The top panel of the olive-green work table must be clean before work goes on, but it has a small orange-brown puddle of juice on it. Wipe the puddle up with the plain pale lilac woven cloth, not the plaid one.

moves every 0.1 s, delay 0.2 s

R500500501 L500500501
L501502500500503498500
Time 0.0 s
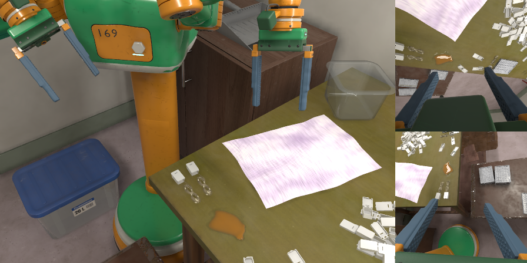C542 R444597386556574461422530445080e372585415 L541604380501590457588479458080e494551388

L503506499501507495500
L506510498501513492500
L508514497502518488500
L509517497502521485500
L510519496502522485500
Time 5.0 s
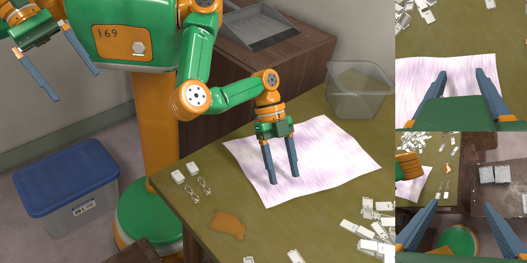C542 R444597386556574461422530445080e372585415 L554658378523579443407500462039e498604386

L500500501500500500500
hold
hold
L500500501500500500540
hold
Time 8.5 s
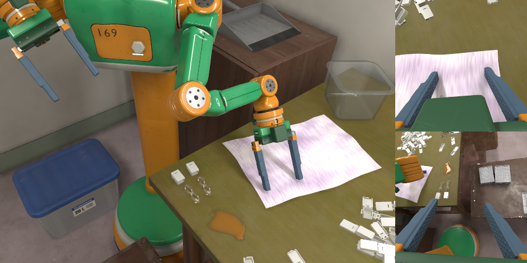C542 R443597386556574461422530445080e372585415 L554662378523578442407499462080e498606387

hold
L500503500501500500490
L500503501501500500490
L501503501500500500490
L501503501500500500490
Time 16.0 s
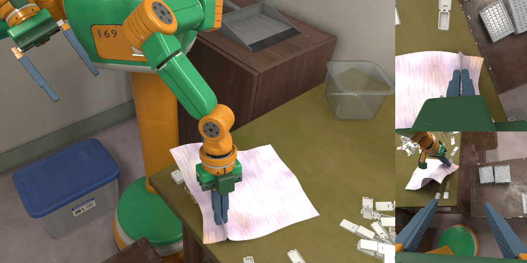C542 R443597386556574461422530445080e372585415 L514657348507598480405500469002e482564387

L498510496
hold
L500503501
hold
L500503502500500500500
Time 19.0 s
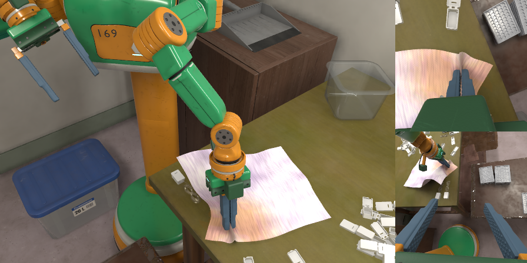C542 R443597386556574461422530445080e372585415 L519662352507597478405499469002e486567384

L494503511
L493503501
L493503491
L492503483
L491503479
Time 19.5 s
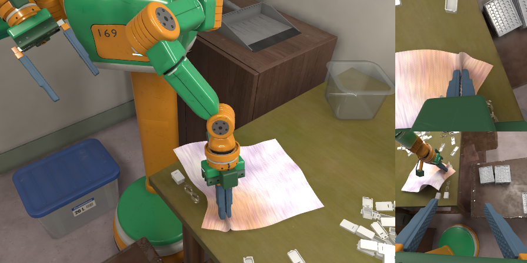C542 R443597386556574461422530444080e372585415 L516662354507597479405500469002e483566386

L491503478
L494502482
L498502488
L505503495
L511502502
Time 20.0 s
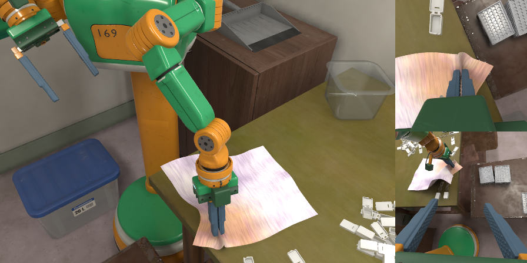C542 R443597386556574461422530445080e372585415 L513662345507598479405500469002e483569385

L516503509
L517503516
L513503523
L507503527
L501503525
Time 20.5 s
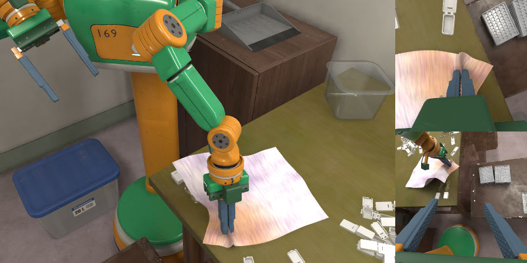C542 R443597386556574461422530445080e372585415 L518662348506597478405499469002e486568384

L496503520
L496503513
hold
hold
L501503502
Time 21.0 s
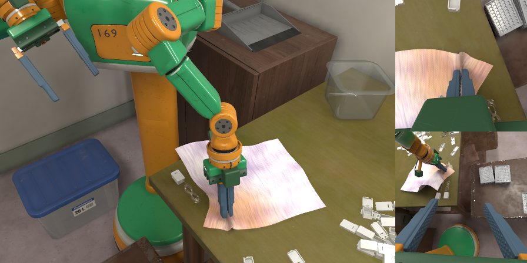C542 R443597386556574461422530445080e372585415 L518662357507597478405500469002e483566385

L501500501500500500500
L502492504
L504483509501499500500
L508481520501497501500
L513484532500495501500
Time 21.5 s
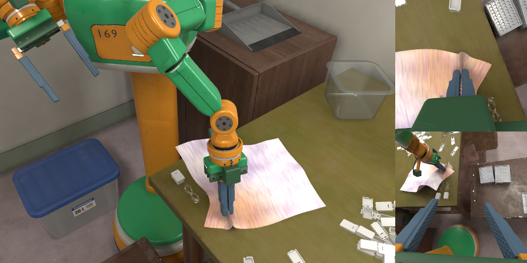C542 R443597386556574461422530445080e372585415 L519659357507597478405500469002e483565386

L520491539500493500500
L525499539501493499500
L532505532498493498500
L539507523493493496500
L544508516491493494500
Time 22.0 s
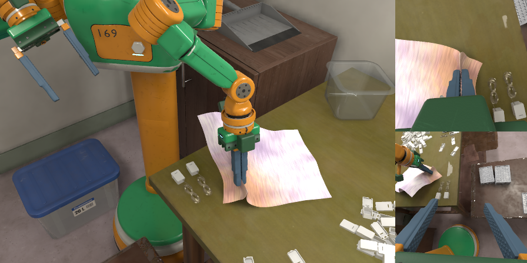C542 R443597386556573461422530444080e372585415 L528654374509597478408499460002e484560387

L544510511490494493500e535529487
L536511508488496493500e529532490
Re500499500 L526511505487498492500e520535496
L517509504489499492500e514529499
L511507503492499494500e508523501
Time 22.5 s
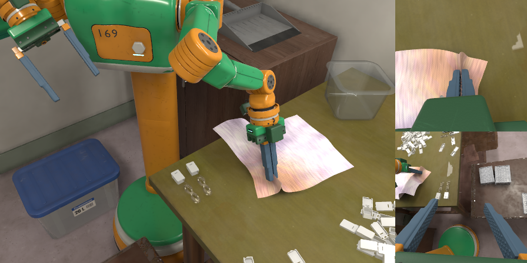C542 R444597386556574461422530445080e372585415 L548659380520590461413498452002e501574379

L506504503496500497500e504514501
L502502502499500499500e502505501
L501502501
hold
L501500501500500500500
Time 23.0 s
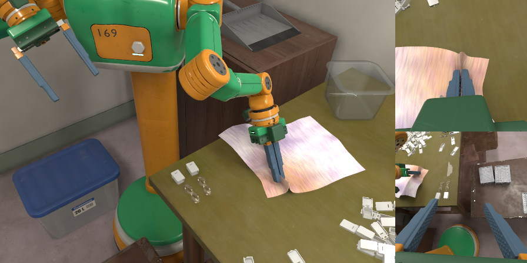C542 R443597386556574461422530445080e371585415 L552661381526584453413500451002e505584379

hold
hold
hold
L500500501
hold
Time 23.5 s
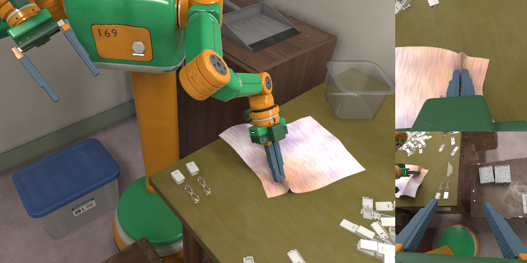C542 R443597386556574461422530445080e371585415 L552661381526584453413500451002e505584379

hold
hold
hold
L500500501500500500534
L500501501
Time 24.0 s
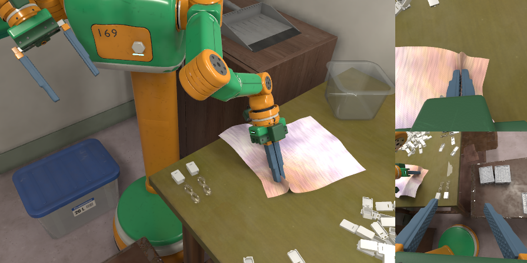C542 R443597386556574461422530445080e371585415 L552661381526584453413500451002e505584379

hold
hold
L500500500500500500536
hold
L500499501
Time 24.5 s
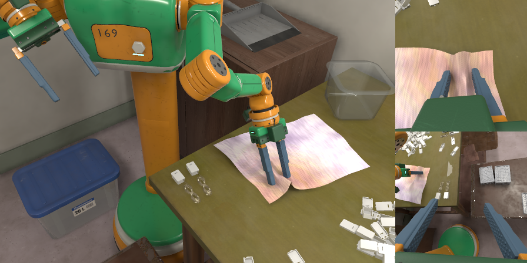C542 R444597386556574461422530445080e371585415 L552661381526584453413500451047e505584379

hold
L500499501500500500508
L500498501
L501494500
L503488498
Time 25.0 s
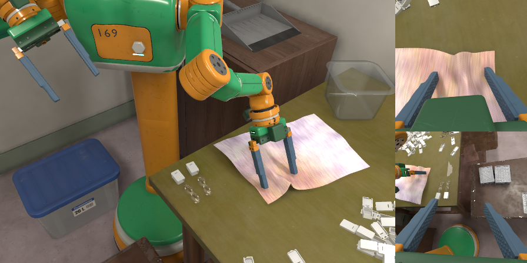C542 R444597386556574461422530445080e371585415 L552661381526584453413500451080e505584379

L506480496
L510472493
L512466492e501470501
L514462490e501467503
L514465491e500471504
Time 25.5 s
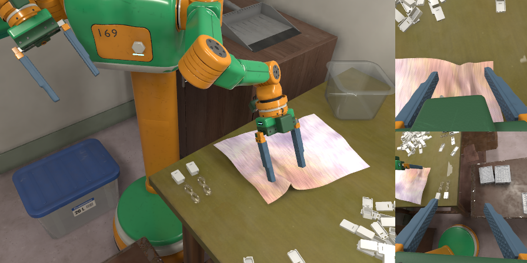C542 R444597386556574461422530445080e371585415 L555651378526585453413500451080e505577379

L512471492
L508479495
L504490498
L501497500
hold
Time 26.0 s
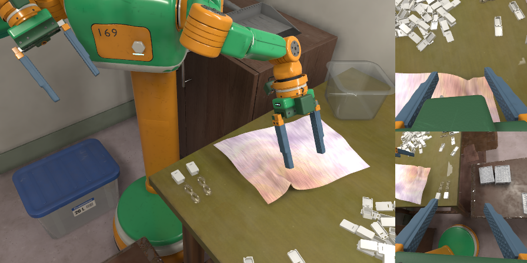C542 R444597386556574461422530445080e371585415 L561636374526585453413500451080e505563381

hold
hold
hold
hold
L499500502
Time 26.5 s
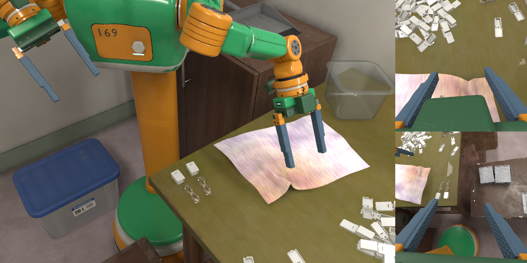C542 R444597386556574461422530445080e371585415 L561635374526584453413500451080e505563381

hold
hold
hold
hold
hold
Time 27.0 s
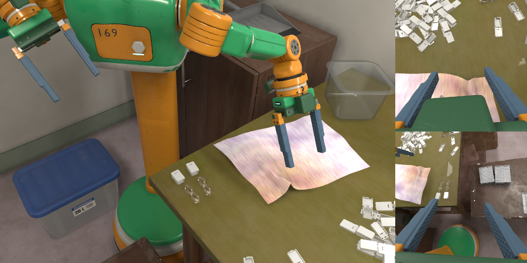C542 R444597386556574461422530445080e371585415 L561635374526584453413500451080e505563381

hold
hold
hold
hold
hold
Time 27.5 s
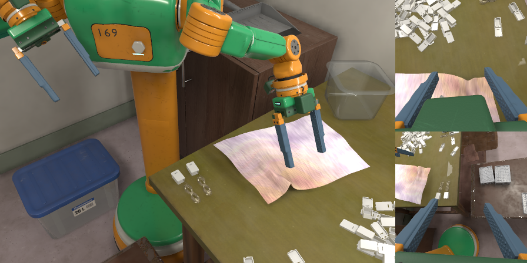C542 R444597386556574461422530445080e371585415 L561635374526584453413500451080e505563381

hold
hold
hold
hold
hold
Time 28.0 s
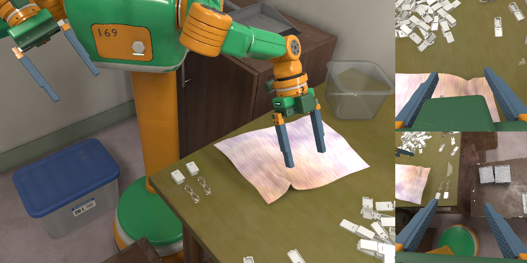C542 R444597386556574461422530445080e371585415 L561635374526584453413500451080e505563381

hold
hold
hold
hold
hold
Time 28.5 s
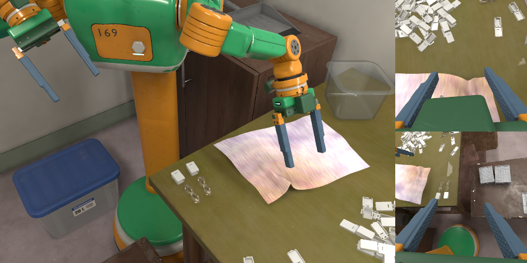C542 R444597386556574461422530445080e371585415 L561635374526584453413500451080e505563381

done
